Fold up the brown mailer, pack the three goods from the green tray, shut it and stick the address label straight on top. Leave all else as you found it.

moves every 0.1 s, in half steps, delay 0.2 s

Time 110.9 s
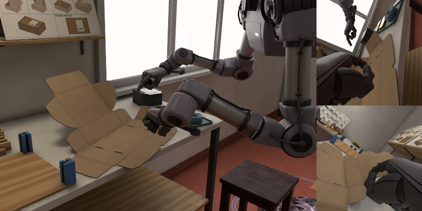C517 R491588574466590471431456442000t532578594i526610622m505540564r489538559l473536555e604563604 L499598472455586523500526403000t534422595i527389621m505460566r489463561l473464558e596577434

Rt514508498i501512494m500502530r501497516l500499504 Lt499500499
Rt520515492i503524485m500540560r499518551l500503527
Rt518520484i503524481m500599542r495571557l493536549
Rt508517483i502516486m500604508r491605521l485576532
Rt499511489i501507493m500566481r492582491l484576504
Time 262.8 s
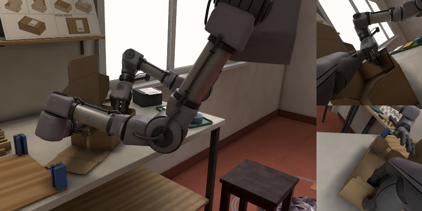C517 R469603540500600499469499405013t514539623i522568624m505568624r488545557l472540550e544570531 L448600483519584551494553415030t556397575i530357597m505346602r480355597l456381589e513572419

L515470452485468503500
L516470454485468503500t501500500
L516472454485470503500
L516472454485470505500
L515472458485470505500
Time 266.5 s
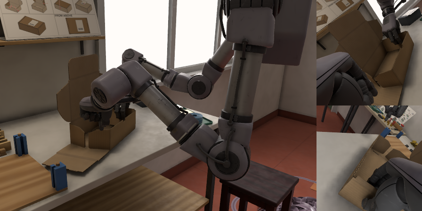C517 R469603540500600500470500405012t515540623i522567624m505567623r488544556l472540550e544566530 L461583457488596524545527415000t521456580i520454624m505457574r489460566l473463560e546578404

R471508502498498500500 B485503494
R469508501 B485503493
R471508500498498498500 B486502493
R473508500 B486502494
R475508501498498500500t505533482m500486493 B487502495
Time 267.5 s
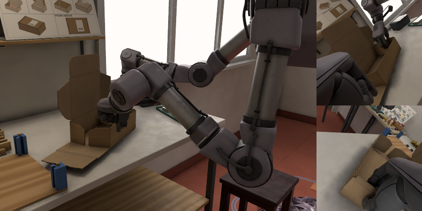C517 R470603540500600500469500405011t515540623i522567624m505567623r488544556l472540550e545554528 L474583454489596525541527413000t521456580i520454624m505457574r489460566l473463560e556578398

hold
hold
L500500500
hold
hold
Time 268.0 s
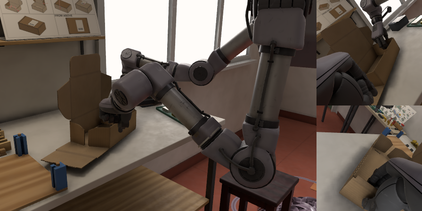C517 R470603540500600500469500405011t515540623i522567624m505567623r488544556l472540550e545554528 L475583454489596525541527413000t521456580i520454624m505457574r489460566l473463560e557578398

R500500498500500500500 L483500533502512500500
L463500566504524501500
L454496580506528501500
Rt504532483m500486494 L456496578506530501500
L459498575506530501500
L457498575506528501500
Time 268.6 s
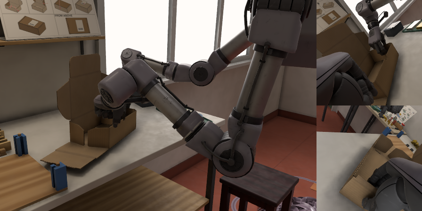C517 R470603540500600500469500405011t515541623i522567624m505567623r488544556l472540550e545554528 L466583471494595530522530407000t521456580i520454624m505457574r489460566l473463560e542576414

L456498578506528501500
L456498578508528502500
L459498577508528502500
L459504573506526501500
L474528556504520501500
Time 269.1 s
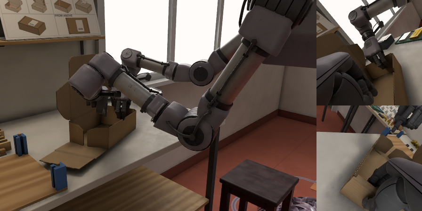C517 R470603540500600500469500405011t515541623i522567624m505567623r488544556l472540550e545554528 L454582492503593536495536407000t521456580i520454624m505457574r489460566l473463560e523566430

L488556534504512501500
L497570522506508501500
L497570522506510501500
L495566523504510501500
L495564521504508499500
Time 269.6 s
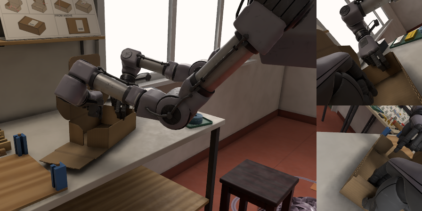C517 R470603540500600500469500405011t515541623i522567624m505567623r488544556l472540550e545554528 L450594502508592540483540410000t521456580i520454624m505457574r489460566l473463560e514557436

Rt504530484i499483494 L499552512
L500536502
L500530500500500502500
L500526500
L500516498
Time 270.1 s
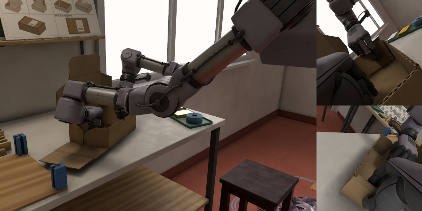C517 R470603540500600500469500405010t515541623i522567624m505567623r488544556l472540550e545554528 L450609506510590541478543412000t521456580i520454624m505457574r489460566l473463560e507551438

L500506498
hold
Li500499500
hold
hold
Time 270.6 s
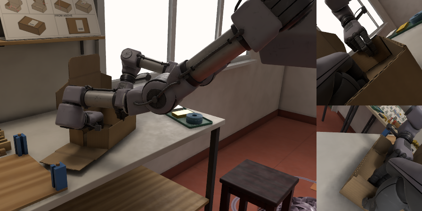C517 R470603540500600501469500405010t515541623i522567624m505567623r488544556l472540550e545554528 L450611506510591541478542412000t521456580i520454624m505457574r489460566l473463560e507550438

L500500500i500497501
L500500502
hold
Li500497501
L500500500
hold
L500504500
L500508500
L500512500i500497501
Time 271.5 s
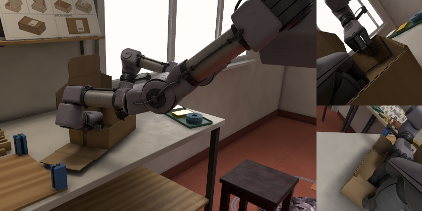C517 R470603540500600501469500405010t515541623i522567624m505567623r488544556l472540550e545554528 L450611506510591541478542412000t521456580i520453624m505457574r489460566l473463560e506550438

L500516500
L502516500
L502518498i500499500
L504522499498500500500
L504526499
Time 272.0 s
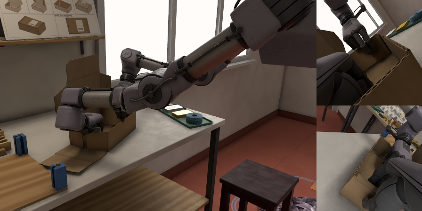C517 R470603540500600501469501405010t515541623i522567624m505566623r488544556l472540550e545554528 L449613507510590542478543412000t521456580i521452625m505457574r489460566l473463560e503546439

hold
Li500499500
Rt503530484r500499499
hold
hold
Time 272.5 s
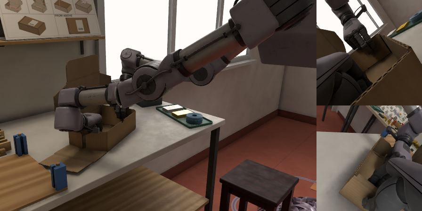C517 R470603540500600501469501405010t515541623i522566624m505566623r488544556l472540550e545554528 L449613507511590542478544413000t521456580i520452625m505457574r489460566l473463560e500542440

L511526494
L517524489
L519524488
Li500501499
L516526491
hold
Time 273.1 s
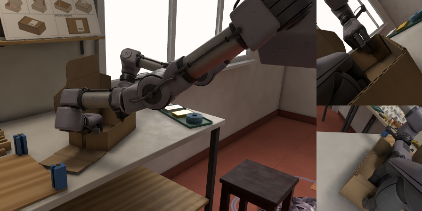C517 R470603540500600501469501405010t515541623i522566624m505566623r488544556l472540550e545554527 L449613506510590542478543413000t521456580i521450625m505457574r489460566l473463560e505548438

hold
Li500501499
L514528493
L510532494
L510532494
hold
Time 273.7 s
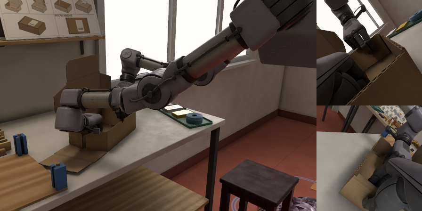C517 R470603540500600501469501405010t515541623i522566624m505566623r488544556l472540550e545554528 L449613506511590542478544413000t521456580i521450625m505457574r489460566l473463560e502545439

L511532494i500501499
Li500501499
hold
Li500500499
hold
L517530489
L521526486
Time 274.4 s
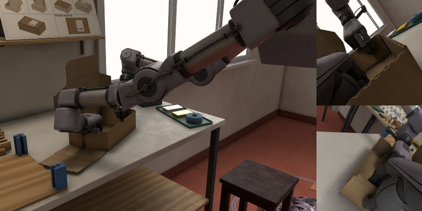C517 R470603540500600501469501405010t515541623i522566624m505566623r488544556l472540550e545554528 L449613506511590543478544413000t521456580i521450625m505457574r489460566l473463560e501543439

hold
hold
hold
L516528491i500503499
L510532492
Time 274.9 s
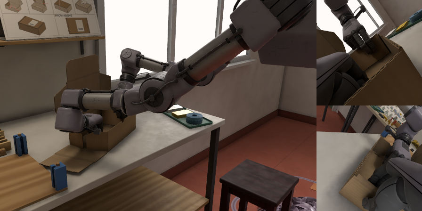C517 R470603540500600501469501405010t515541623i522566624m505566623r488544556l472540550e545554527 L449613506510590542478543413000t521456580i521449626m505457574r489460566l473463560e505549438

L510534494i500503498
R502502500 L510534494i500504498
hold
hold
Rt502523489i500487495m500491496 Li500505498
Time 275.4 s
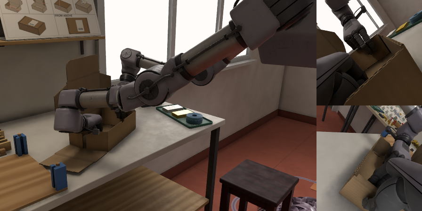C517 R470603540500600501469501405010t515541623i522566624m505565623r488544556l472540550e545553528 L449613506511590543478544413000t521456580i521448626m505457574r489460566l473463560e501544439

Rt500508497i500496499m500497499 L512532492
Rt500499500i500501500m500501500r500500501 L512530492
Rr500500501 L512528492i499506497
Rr500501500
Rt499500500i500500499m500500499r500500499
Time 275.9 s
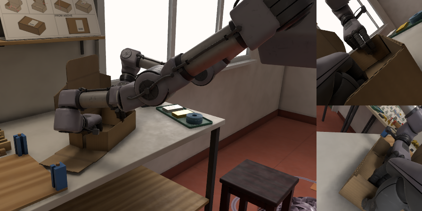C517 R470603540500600500469500405014t515539623i522569624m505568623r488544556l472540550e545554528 L449613506511590543478544413000t521456580i521448626m505457574r489460566l473463560e502546438

Rt500498500i500502500m500502500 Li499507497
Rt500496500i500503500m500503500
Rm500503500r500500501
Rt500498500i500502500r500500501
hold
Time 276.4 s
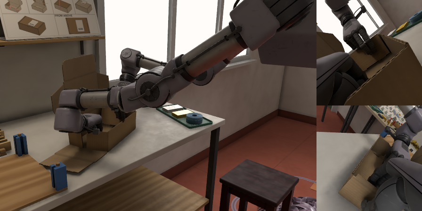C517 R469603540500600500469500405021t515535623i523572624m505572623r488544556l472540550e545553528 L449613506511590543478544413000t521456580i521449626m505457574r489460566l473463560e503546438

Rt500501500
Ri500499500m500499500 Li499507497
R503502497498504500500i500498500
R499500496496510501500
R497498495494512501500i500498500m500498500
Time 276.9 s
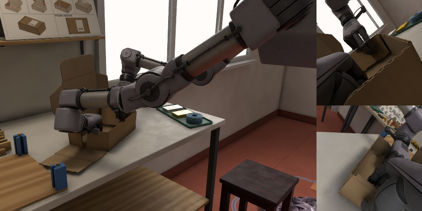C517 R469603540499600499467499406022t515536623i523573624m505572623r488544556l472540550e545554528 L449613506511590543478544413000t521456580i521449626m505457574r489460566l473463560e503546438

R495496495494510501500
R497498497498506502500i500498500
R500500498 L510528490i499507497
Rt499502499m500498500
hold
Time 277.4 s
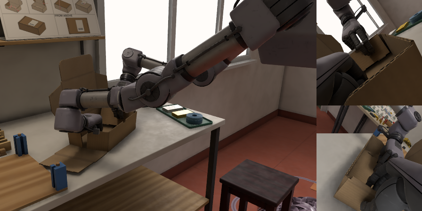C517 R468602539498600496461496408022t515534624i523571624m505572623r488544556l472540550e546555528 L449613506511590543478544413000t521456580i521450625m505457574r489460566l473463560e503546438

hold
Rt500503499m500498499
R500502498
R497500497t500503498m500498499
hold
Rt500504499
hold
Rt500505499i500500499
